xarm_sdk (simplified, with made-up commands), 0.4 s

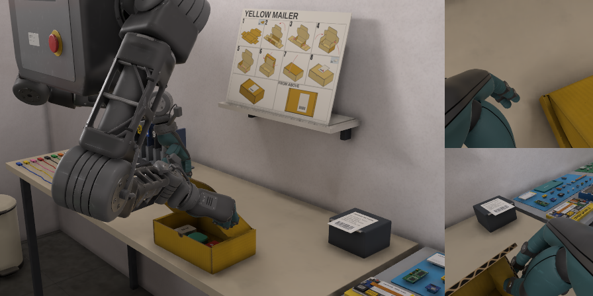R 275 -100 887, 54 38 -75, 57 -82 0, 0, tips 22 40 123, 24 57 127, 5 50 124, -10 43 55. L 325 185 901, -54 -32 -78, -82 -4 58, 96, tips 15 12 123, 24 -106 124, 7 -106 125, -10 -40 66. Base. Camera -525 -1048 1440, 62 73 -29, 76 -65 -1
right.set_servo_cartesian([274.9, -99.8, 887.3, -179.9, -41.0, 35.0])
right.set_gripper_position(0)
right.move_thumb(21.6, 40.1, 123.4)
right.move_index(24.3, 56.8, 126.6)
right.move_middle(4.7, 49.8, 123.8)
right.move_ring(-10.2, 43.2, 55.2)
left.set_servo_cartesian([325.1, 185.0, 900.9, 143.5, -13.8, -77.1])
left.set_gripper_position(850)
left.move_thumb(15.1, 12.1, 122.9)
left.move_index(23.9, -105.7, 124.0)
left.move_middle(6.6, -106.1, 125.0)
left.move_ring(-10.0, -40.1, 65.9)
base.move(0.0, 0.0, 0.0)

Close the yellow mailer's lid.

right.set_servo_cartesian([274.4, -97.4, 884.9, -179.0, -40.9, 34.9])
right.move_thumb(21.2, 66.0, 111.4)
right.move_index(21.3, 43.7, 121.6)
right.move_middle(4.9, 36.9, 116.0)
right.move_ring(-10.2, 42.4, 55.9)
left.set_servo_cartesian([325.9, 186.1, 900.7, 142.7, -13.8, -77.7])
left.move_thumb(15.0, 11.8, 123.1)
left.move_index(23.7, -105.6, 123.9)
left.move_middle(6.6, -105.6, 124.9)
left.move_ring(-10.0, -40.2, 65.2)
base.move(0.0, -0.1, 0.0)
